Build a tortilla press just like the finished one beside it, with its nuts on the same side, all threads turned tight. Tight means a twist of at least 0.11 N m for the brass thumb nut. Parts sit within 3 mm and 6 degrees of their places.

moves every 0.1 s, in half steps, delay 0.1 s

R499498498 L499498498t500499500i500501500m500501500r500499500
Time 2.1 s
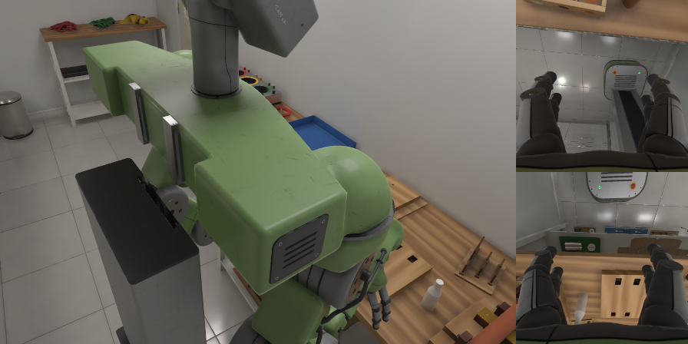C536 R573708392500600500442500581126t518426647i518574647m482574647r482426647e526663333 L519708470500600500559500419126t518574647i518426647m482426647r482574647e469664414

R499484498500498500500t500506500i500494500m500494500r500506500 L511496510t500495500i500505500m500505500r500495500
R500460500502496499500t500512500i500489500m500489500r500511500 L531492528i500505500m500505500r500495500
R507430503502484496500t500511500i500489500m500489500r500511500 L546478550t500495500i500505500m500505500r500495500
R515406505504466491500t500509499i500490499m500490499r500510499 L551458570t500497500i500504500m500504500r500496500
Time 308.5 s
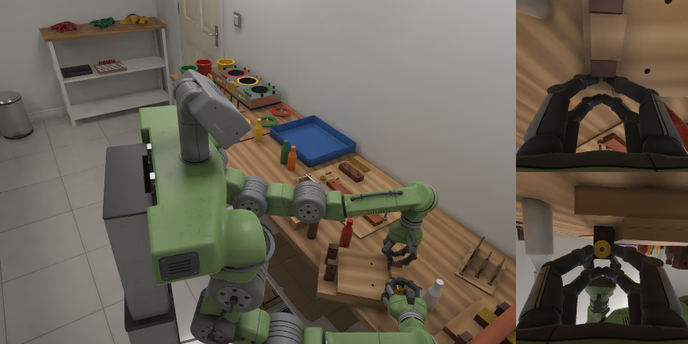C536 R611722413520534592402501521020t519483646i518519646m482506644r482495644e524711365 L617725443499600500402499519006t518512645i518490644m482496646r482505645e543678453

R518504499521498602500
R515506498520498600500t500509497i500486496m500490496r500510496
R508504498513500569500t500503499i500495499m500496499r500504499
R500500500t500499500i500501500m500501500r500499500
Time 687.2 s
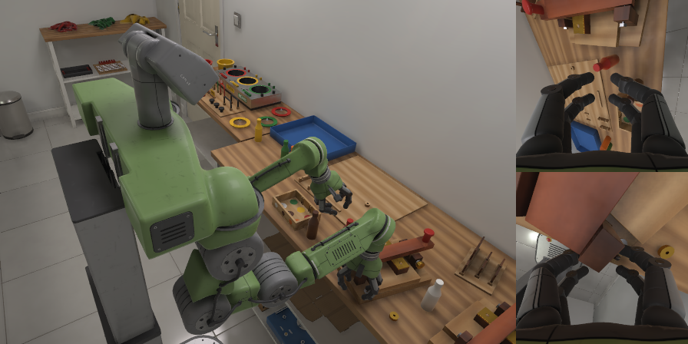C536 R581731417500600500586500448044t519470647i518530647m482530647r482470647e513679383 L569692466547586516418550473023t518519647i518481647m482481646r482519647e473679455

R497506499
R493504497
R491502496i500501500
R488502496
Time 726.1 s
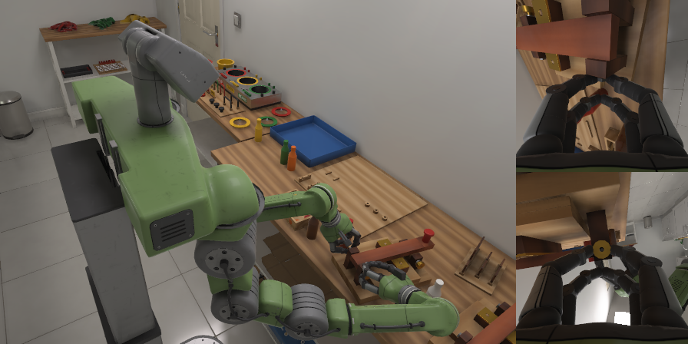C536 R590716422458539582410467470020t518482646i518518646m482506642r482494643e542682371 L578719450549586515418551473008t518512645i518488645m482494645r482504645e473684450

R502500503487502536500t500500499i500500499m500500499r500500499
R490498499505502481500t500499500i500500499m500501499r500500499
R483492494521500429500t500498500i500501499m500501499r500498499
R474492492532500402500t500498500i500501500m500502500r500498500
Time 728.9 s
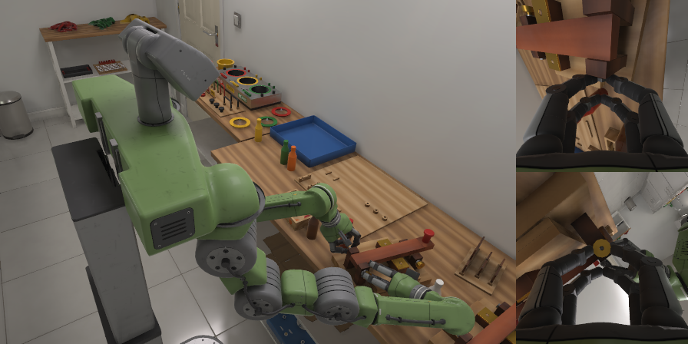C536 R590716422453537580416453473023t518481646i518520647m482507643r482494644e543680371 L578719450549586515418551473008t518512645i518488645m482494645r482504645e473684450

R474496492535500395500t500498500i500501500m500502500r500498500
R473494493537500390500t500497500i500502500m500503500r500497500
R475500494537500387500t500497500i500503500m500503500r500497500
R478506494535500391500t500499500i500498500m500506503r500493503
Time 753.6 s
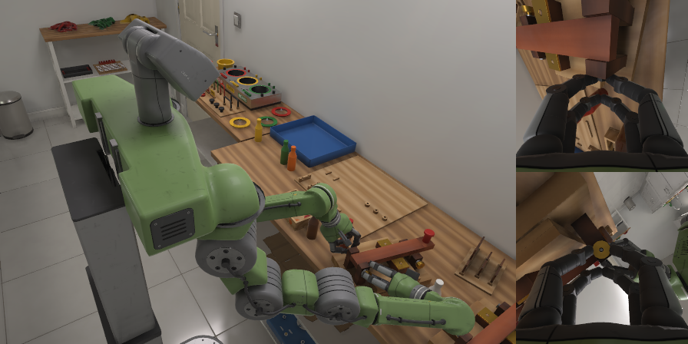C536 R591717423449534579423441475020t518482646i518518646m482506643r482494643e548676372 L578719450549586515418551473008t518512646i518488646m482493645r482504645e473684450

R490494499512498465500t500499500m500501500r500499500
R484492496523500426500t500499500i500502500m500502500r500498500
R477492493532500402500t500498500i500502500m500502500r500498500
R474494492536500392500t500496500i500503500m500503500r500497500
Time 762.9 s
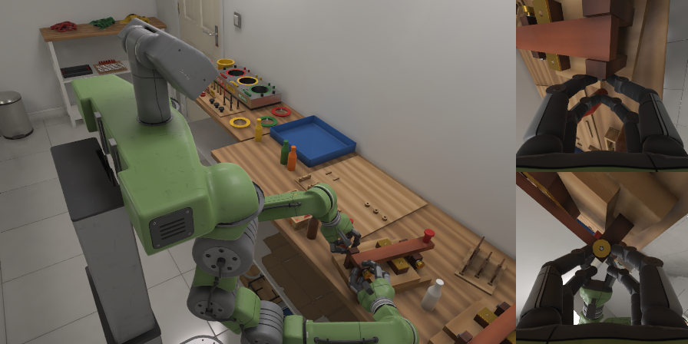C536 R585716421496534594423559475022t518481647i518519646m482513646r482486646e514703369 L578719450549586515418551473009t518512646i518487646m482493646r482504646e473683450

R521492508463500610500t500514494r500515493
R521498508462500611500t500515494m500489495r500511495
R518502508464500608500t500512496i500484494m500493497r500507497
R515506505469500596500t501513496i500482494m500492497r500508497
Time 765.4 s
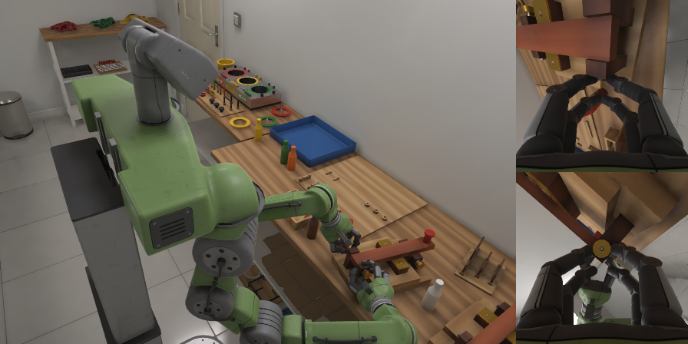C536 R585717421498533594427564476022t519481647i518518647m482514645r482486645e512703369 L578719450549586515418551473009t518512646i518487646m482493646r482504646e473683450

R518492510465500609500t500526486i500464479m500470481r500530481
R521496508464500612500t500527487i500464480m500474484r500526484
R520500509464500608500
R517504509464500603500m500475485
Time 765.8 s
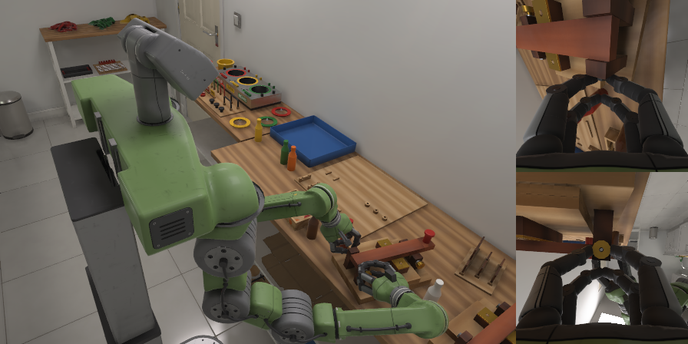C536 R589716422467541585406488469018t518483646i518517646m482505642r482495642e535688370 L578719450549586515418551473009t518512646i518487646m482493646r482504646e473683450

R510504506473502576500 Li500517492m500517491r500483491
R501502502485502541500 Li500517493m500517492r500484492
R496500500493500516500 Lt500488494i500519491m500519490r500481490
Lt500485493i500523489m500523487r500478487
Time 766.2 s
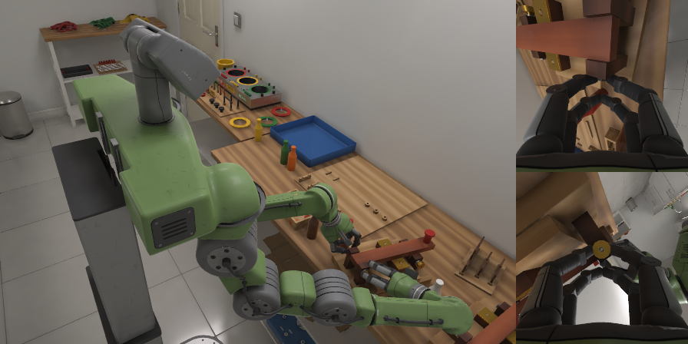C536 R591716423449534579423442475018t518483646i518517646m482505642r482495642e547677372 L578719450549586515418551473008t518512646i518487646m482493646r482504646e473684450

Lt500488495i500518492m500518491r500482491
Lt500490496i500516493m500517492r500484492
Rt500523489i500466482m500477486r500523486
Rt500511496i500484494m500489495r500511495
R497496499501502497500t500499500i500500501m500500501r500500501
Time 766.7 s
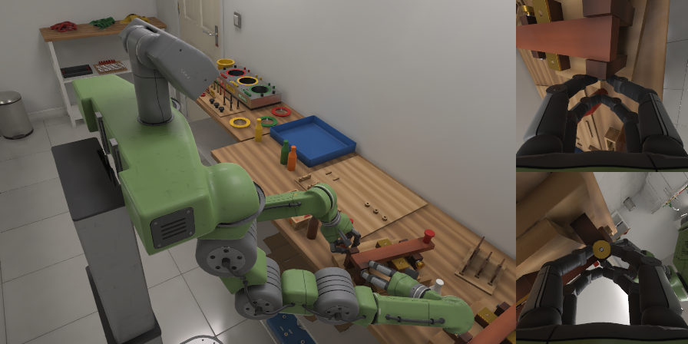C536 R590716423449535578423442475020t518482646i518518646m482506643r482495643e547677372 L578719450549586515418551473009t518512646i518487646m482493646r482504646e473684450

R493494497510502471500t500499500i500501500m500501500r500499500
R484492493524500430500t500499499i500501499m500501499r500499499
R477492493530500403500t500499500i500501499m500501499r500499499
R474494492534500393500t500497500i500503500m500503500r500497500 Lt500489495
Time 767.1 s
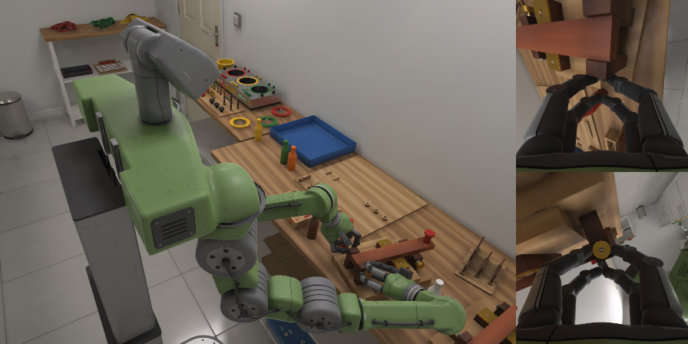C536 R589716422466542584406483470024t518480646i518520646m482508643r482493643e533689370 L578719450549586515418551473009t518512646i518487646m482493646r482504646e473684450

R474500492537498390500t500497500i500503500 L497500499
R477506493537498390500i500501500m500502500r500498500
R482506497529500408500t500503501i500496501m500506504r500493504
R489504497518500445500t500503501
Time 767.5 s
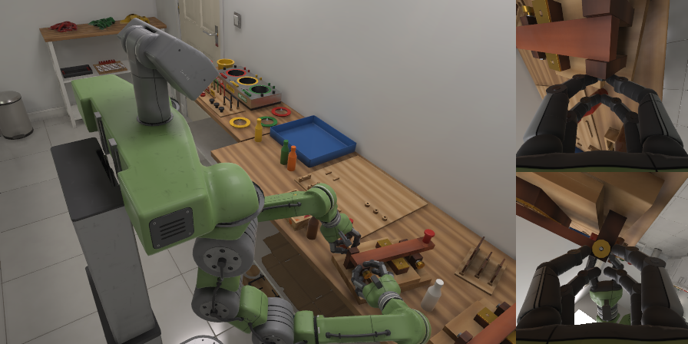C536 R585716421496535594423559475028t518477646i518521646m482511644r482489644e511704369 L578719450549586515418551473009t518512646i518487646m482493646r482504646e473684450

R495502499509500476500t500504501i500496500r500495503
Rt500505500i500499500
R502496503492500526500t500506498i500489496m500491497r500509497 Lt500486494i500520491m500520489r500480489
R510490508477498572500t500513494i500479491m500480491r500520491 Lt500488494i500518491m500519490r500482490
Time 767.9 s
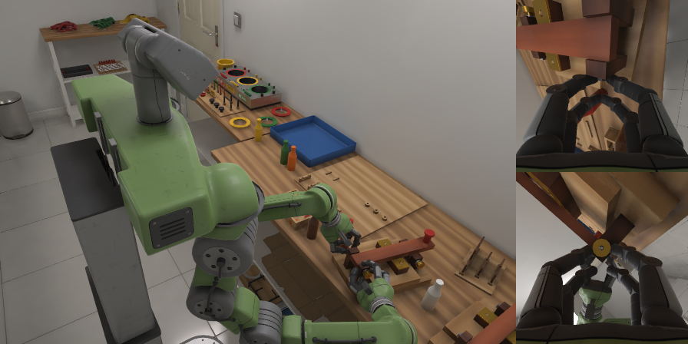C536 R585716421498533594425562476022t518481647i518519647m482514646r482486646e510705369 L578719450549586515418551473008t518512646i518487646m482493646r482504646e473683450

R518490510467498601500t500517492i500473487m500475487r500525488 Li500518492
R521494511463500610500i500476489m500484491r500516491 Lt500486493i500522489m500522488r500479488
R520500509463502610500t501518493i500474489m500484492r500516492 Lt500483492i500526487m500525485r500475485
R518504508466502607500t501521491i500470486m500480489r500520489 Lt500486494i500522489m500522488r500479488
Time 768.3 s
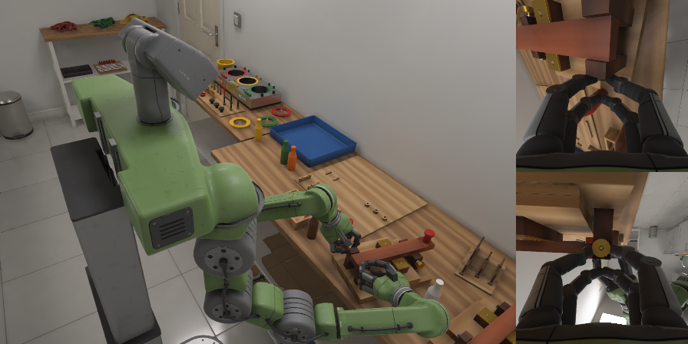C536 R589715422467541585406486470019t518482646i518517646m482505643r482495643e533690370 L578719450549586515418551473008t518511645i518487646m482494646r482504646e473684450

R513506506470500590500t501524489i500465482m500475485r500525485 Lt500485493i500524488m500524487r500477487
R504506502480500556500i500466482m500476485r500524486 Lt500490496i500517493m500516492r500484492
R497504502489500525500t500522490i500468484m500478487r500522487 Lt500488495i500520491m500520490r500481490
Rt500520491i500470485m500480488r500520489 Lt500485493i500524488m500523487r500477487
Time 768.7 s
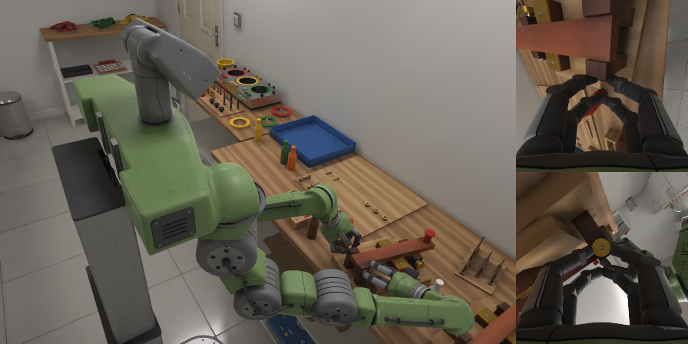C536 R591716423448534578423442475018t518483646i518517646m482505643r482495643e547677372 L578719450549586515418551473008t518511646i518487646m482493646r482504646e473684450

R493500500i500471487m500481490r500519490 Lt500482491i500528485m500527484r500474483
Rt501519492i500472487r500518490 Lt500487494i499522489m500521488r500480488
Ri500473487m500482490 Lt500491496i499517492m500516492r500484492
Rt501518493i500473488m500483491r500517491
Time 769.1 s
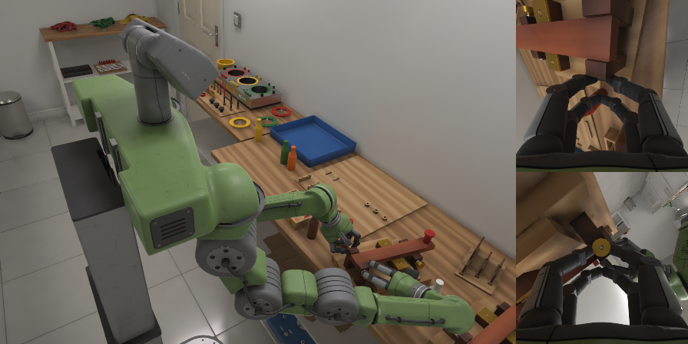C536 R591716423449535578423442475018t518483646i518517646m482505643r482495643e547677372 L578719450549586515418551473008t518511646i518487646m482493646r482504646e473684450

Rt500511496i500483494m500489495r500510495
Rt500502499i500497499m500498499r500502499
Rt500499500i500501500m500501500r500499500
Rt500499500i500501500m500501500r500499500 Lt500489496i499519492m500518491r500483491
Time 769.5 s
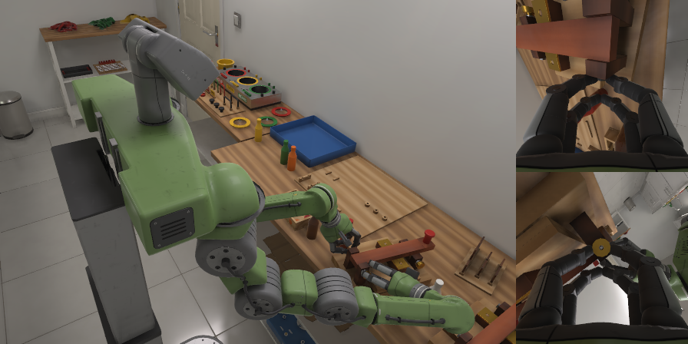C536 R591716423449535578423442475022t518481646i518519647m482506644r482493644e547677372 L578719450549586515418551473009t518512646i518487646m482493646r482504646e473684450

Rt500498500i500501500m500502500r500499500 Lt500486494i499523489m500522488r500479488
Rt500498500i500502500m500502500r500498500 Lt500483492i499526486m500525485r500475484
Rt500495500i500505500m500510501r500490501 Li499526486
Rt500495500m500513502r500487502 Lt500490496i499517493m500516492r500484492
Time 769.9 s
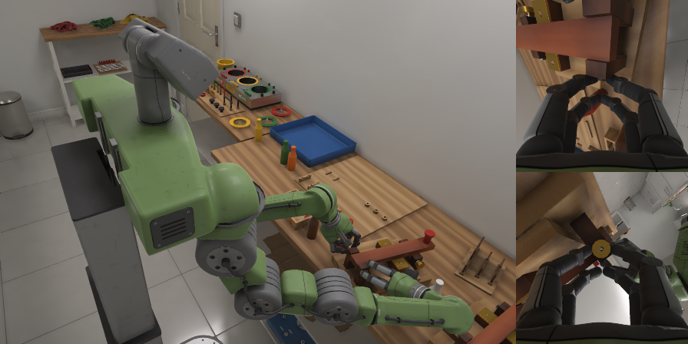C536 R590716423449535579423442475030t518477646i518522647m482512644r482488644e547677372 L578719450549586515418551473008t518512646i518488646m482493646r482503645e473684450

Rt500497500i500503499m500512502r500488502 Li499517493
Rt500501501m500508502r500492502 Li499517493
R497498499503500493500t500502500i500499500m500504501 Li499517492
R495496499507500477500t500502500e476516495
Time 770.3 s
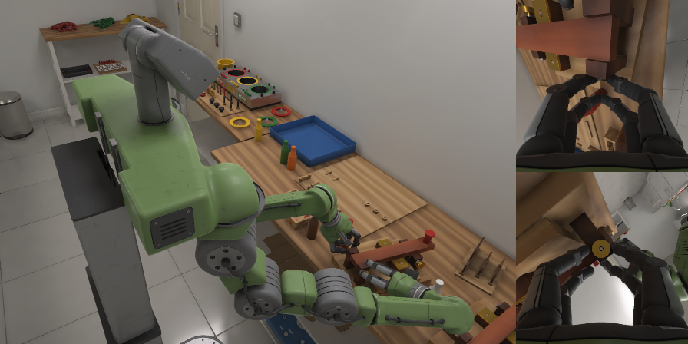C536 R590716423449535579422443475032t518476647i518524646m482522646r482478646e547678372 L578719450549586515418551473009t518512646i518487646m482493646r482504646e473684450

R489496497513500460500e480514498 Lt500489495i499518492m500518491r500483491e504506500
R484496496519500442500e435546492 Lt500486493i499522489m500522488r500479487e504506500
R480496493522500431500 Lt500483491i499526486m500525485r500475484
R480498493524500430500 Lt500486493i499522489m500522488r500479487
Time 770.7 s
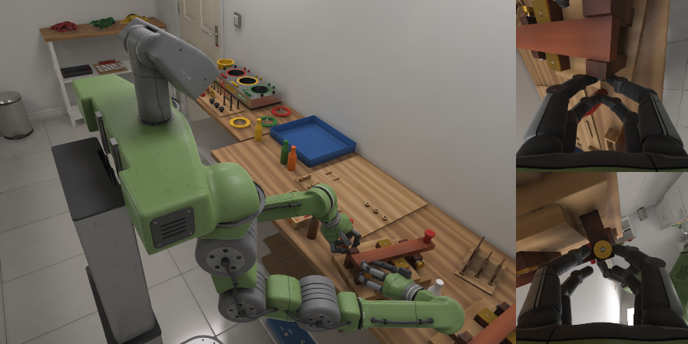C536 R588716422465542584407481470030t518477647i518523647m482522647r482478647e533687370 L578719450549586515418551473008t518511646i518487646m482493646r482503645e473684450

R485498495523500433500 Lt501484492i499526486m500525485r500476485
R486502497520500444500 Lt501488495i499520491m500519490r500482490
R489500497515500459500 Lt500490496i499517493m500516492r500485492
R491500501510500473500 Li499517493
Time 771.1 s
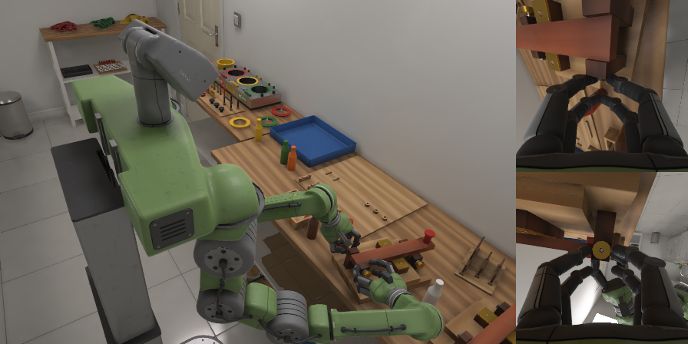C536 R587716421482541590408524471030t518477647i518523647m482522647r482478647e521697369 L578719450549586515418551473008t519512646i518487646m482493646r482504646e473684450

R495500503505500485500 Li499517493
hold
hold
hold
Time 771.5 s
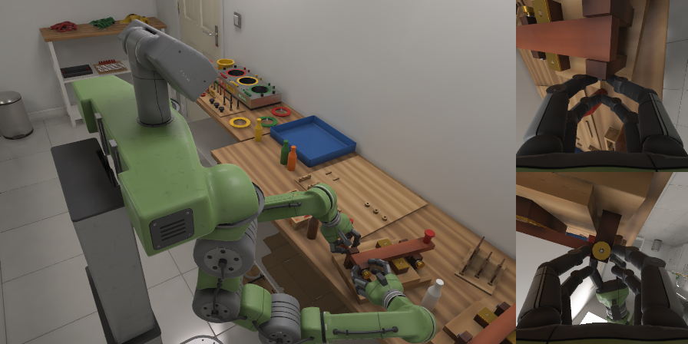C536 R586716422485540590409531471030t518477647i518523647m482522647r482478647e519698369 L578719450549586515418551473009t518512646i518487646m482493646r482504646e473684450

Lt500489495i499518492m500518491r500483491
Lt500488495i499519491r500482490
Lt500490496i499517493m500517492r500484492
Li499517493
Li499517493
Lt500487494i499520490m500520489r500481489
R496496500499498498500 Li499521490r500480489
Rt500504500i500495500m500496500r500504500 Li499521490m500521489
R497496502t500510500m500495500r500505500 Li499521490
Rt500505500i500495500r500505500 Li499521490
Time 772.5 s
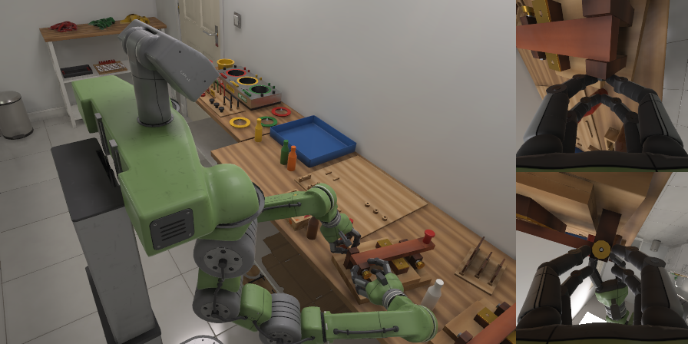C536 R586716422484540590410531470023t518481647i518520647m482520647r482480647e519698369 L578719450549586515418551473008t518512646i518488646m482494646r482504646e473684450

Rt500499500i500498500m500495500r500505500 Li499521490
Ri500499499m500495500r500505500 Lt500484492i499525487m500524486r500476486
Rt500505499i500494498m500496499r500504499 Lt500480490i499529484m500529482r500472482
Rt500519493i500476490m500480490r500520490 Lt500485493i499523488m500523487r500477487
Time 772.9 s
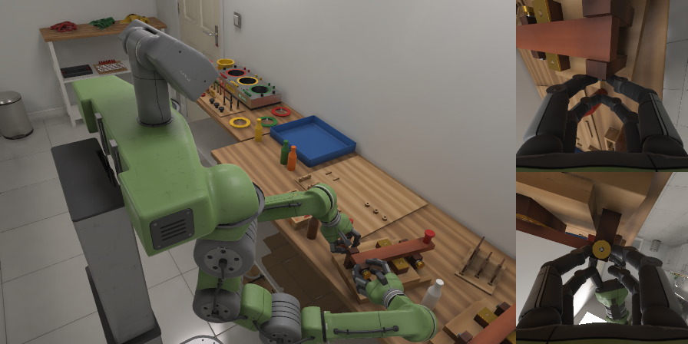C536 R586716422484540590410531470024t518480647i518519647m482515647r482485647e519698369 L578719450549586515418551473008t518512646i518488646m482494646r482504646e473684450

Rt500530486i500461479m500466479r500534479 Lt500487494i499521490m500520489r500480489
Rt500533481i500455470m500464474r500536474 Li499521490
Rm500470479r500530479 Li499521490
Rt500533481i500455470m500470479r500530479 Li499521490
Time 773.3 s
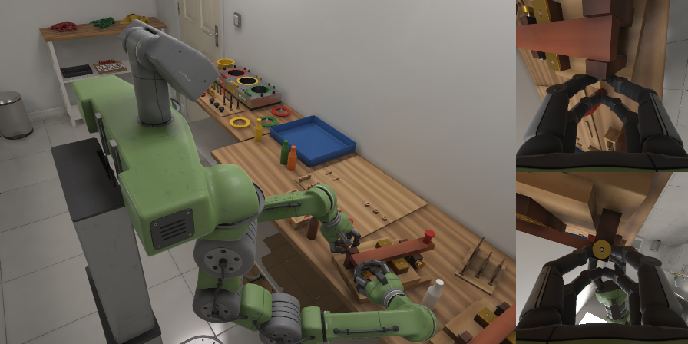C536 R586716422484540590410531470018t518483646i518517646m482505641r482495641e519698369 L578719450549586515418551473008t518512646i518488646m482494646r482504646e473684450

Li499521490
Li499521490
Li499521490
Li499521490
R497498499499500503500 Li498521490
R498498501496500509500 Li498521490
R500496500493500516500 Li498521490
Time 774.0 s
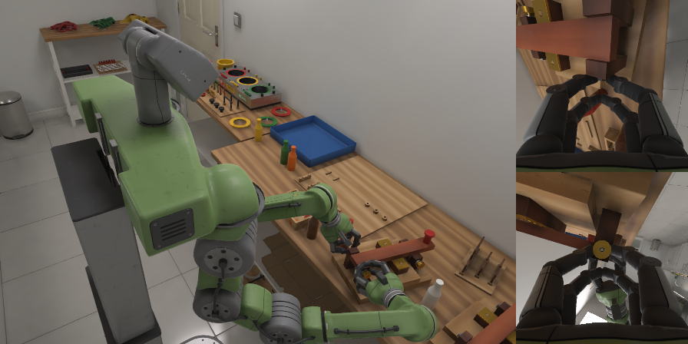C536 R586716422483541590409528470018t518484646i518518646m482505641r482495641e520697369 L578719450549586515418551473008t518512646i518487646m482494646r482504646e473684450

R500496500493500520500 Li498521490
R501498502493500520500 Li498521490
R501498502494500517500 Lt501486494i498523489m500522488r500479488
R500498500496500512500 Lt501485493i498524488m500523487r500478487
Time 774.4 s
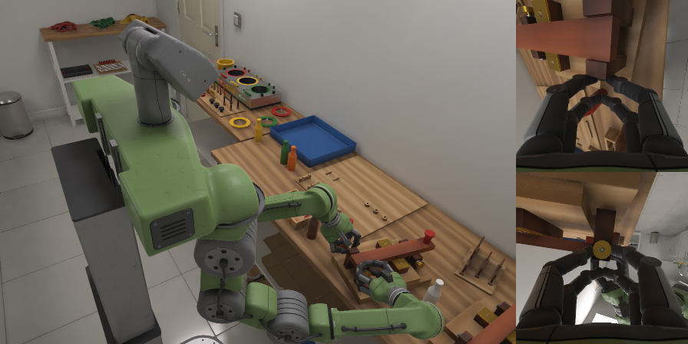C536 R587716422477542588406514469018t518484646i518518646m482505641r482495641e524695369 L578719450549586515418551473008t518511646i518487646m482494646r482504646e473684450

R500498500497500507500 Lt500487494i498521489m500520489r500480489
R497498499 Lt500484493i498525487m500524486r500476486
Lt500487494i498522489m500520489r500480489
Li498522489
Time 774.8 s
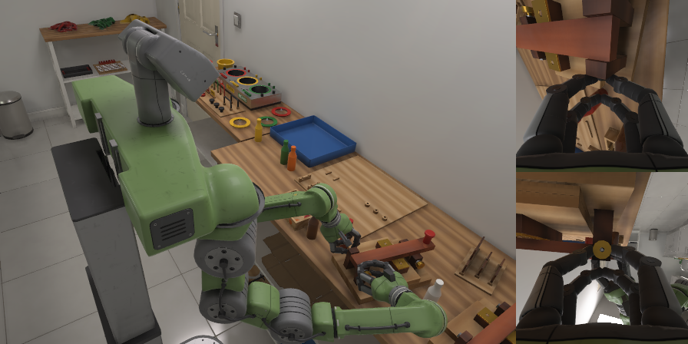C536 R587716422476542587406511469018t518484646i518518646m482505641r482495641e525694369 L578719450549586515418551473008t518511646i518487646m482494646r482504646e473684450

Li498522489
Li498522489
R497498499499500503500 Li498522489
R498498501496500509500 Li498522489
R501496502494500517500 Li498522489
R501498502493500520500 Li498522489
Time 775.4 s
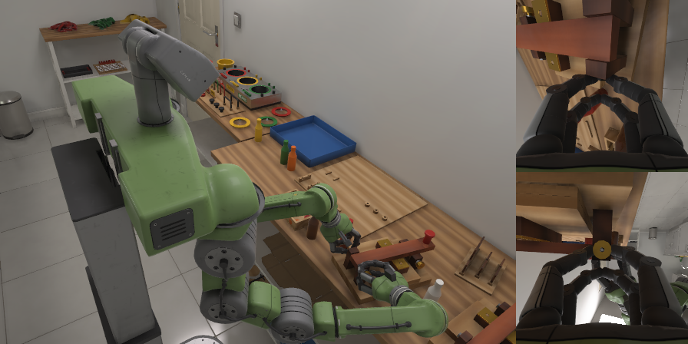C536 R587716422473542586405502469018t518484646i518518646m482505641r482495641e527693370 L578719450549586515418551473008t518511646i518487646m482494646r482504646e473684450

R501498502493500520500 Li498522489
R501498502494500517500 Lt500488495i498522489
R500498500494500513500 Li498522489
Li498522489
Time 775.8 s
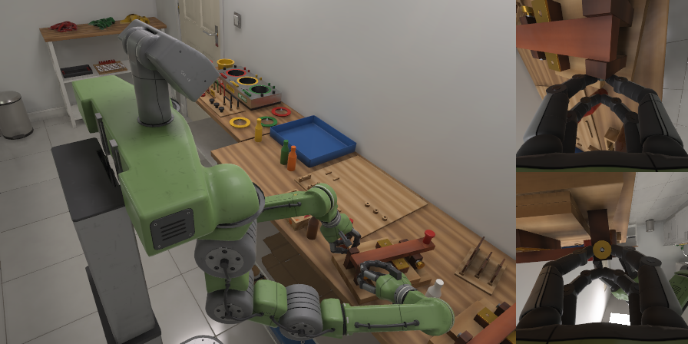C536 R588716422468542585405491469018t517484646i518518646m482505641r482495641e530690370 L578719450549586515418551473008t518511646i518487646m482494646r482504646e473684450

R497496499499500503500 Li498523489
Li498523489
R497498499 Li498523488
Li498523488
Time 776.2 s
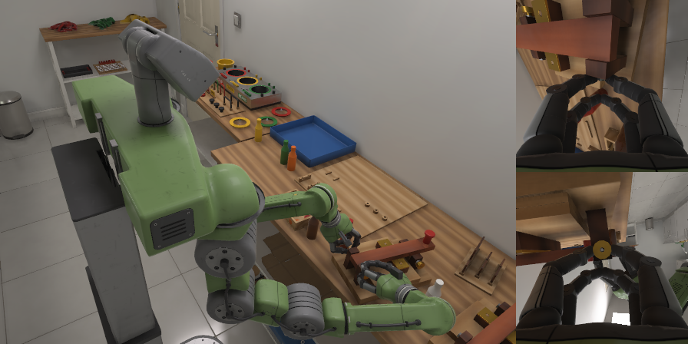C536 R588716422468542585405490469018t517484646i518518646m482505641r482495641e531689370 L578719450549586515418551473009t518511646i518487647m482494646r482504646e473684450

Li498523488
R498498501499498503500 Li498523488
R498498501496498509500 Li498523488
R501498502493500516500 Li498523488
R501498502493500520500t501532482i499454470 Li498523488
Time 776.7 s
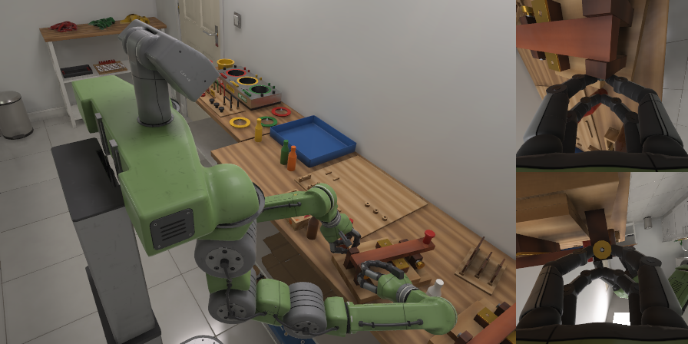C536 R588716423465542584406484469018t517484646i518518646m482505641r482495641e533688370 L578719450549586515418551473009t518511646i518487647m482494646r482504646e473684450

R501498502493500520500i499455470 Li498523488
R500500500492500518500i499454470 Li498523488
R500498500495500515500i499454470 Li498523488
Ri499454469 Li498524488
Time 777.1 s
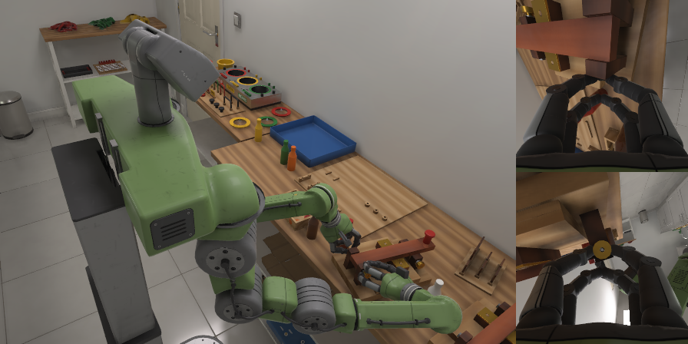C536 R589716423459540582410470470018t518484646i518518646m482505641r482495641e537684371 L578720450548586515418551473009t518511645i518486647m482494646r482504646e473684450

Ri498454469 Li498524488
Ri498454469 Li498524487
Ri498454469 Li498524487
Ri498454469 Lt500489495i498524487
Ri498454469 Li498524487
Ri498454469 Li498524487
Ri498454469 Li498524487
R497498499i498454469 Li498524487
Ri498454469 Li498524487
Ri498454469 Li498524487
Rt501532482i498454469 Lt501489496i498524487
Ri498454469 Li498524487
Rt501534480i498452465m500467476r500533476 Lt500488495i498526485m500522487r500478487
Rt501539474i498446456m500462468r500539468 Lt500484492i498531481m500527483r500473483
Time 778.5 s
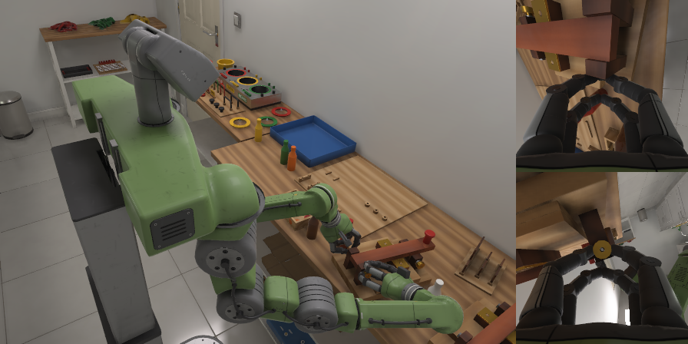C536 R589716423459540582409470470018t518484646i518518646m482505641r482495641e537684371 L578719450548586515418551473009t519511645i518486647m482494646r482504646e473684450

R496498498t501540474i498446455m500461467r500539467 Lt500479489i498538475m500534477r500467477
Ri499446455 Lt500478489i498538474m500534476r500466476
Ri499446455 Lt500477488i498540471m500536474r500465473
Ri499446455 Lt500474485i499544466m500540468r500460468
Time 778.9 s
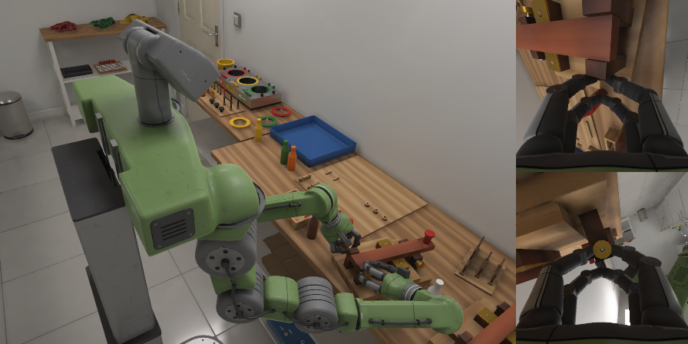C536 R589716422459540582409470470018t519484646i518518646m482505641r482496641e537684371 L578720450548586515418551473008t518510645i518486646m482494646r482503645e473684450

Ri499446455 Lt500470482i499548460m500544463r500457462
Ri499446455 Lt500467478i499551454m500547456r500454456
Ri499446455 Lt500466477i499552451m500548454r500453453
Ri499446455 Li499552451
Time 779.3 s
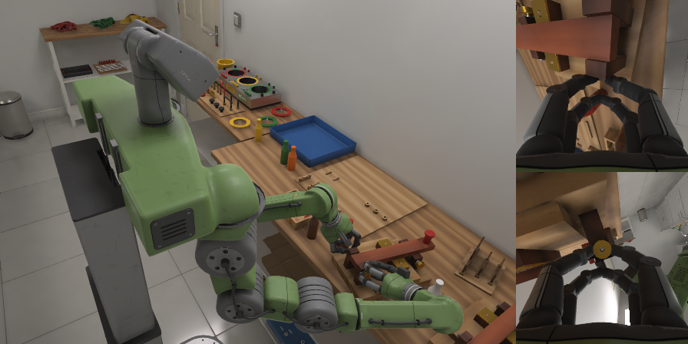C536 R589716422459540582409470470018t519484646i518518646m482505641r482496641e537684371 L578720450548586515418551473007t518509644i518486646m482494645r482503645e473684450

R497498499498500508500i499446455 Lt500467478i499552451
R498498501493500516500i499446455
R500500500492500518500i499446455
R500500500494500517500i499446455
